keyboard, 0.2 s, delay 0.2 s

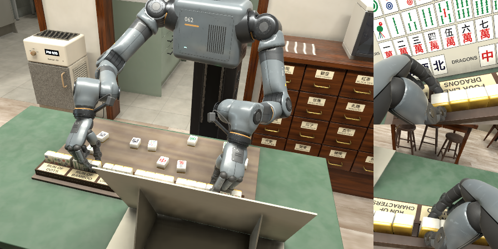R -250 619 744, 36 93 -12, -50 8 -86, 7, tips 17 30 123, 25 61 124, 6 45 64, -14 43 57. L 104 617 657, -35 94 3, -4 -5 100, 6, tips 16 -32 123, 25 -63 124, 6 -45 64, -13 -42 57. Base. Camera 675, 3 53 85, 100 -5 0

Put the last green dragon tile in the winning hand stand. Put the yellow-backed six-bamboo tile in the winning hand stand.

R> x7 thumb 0 -2 1 index 0 1 0 L> x6 thumb 0 1 0
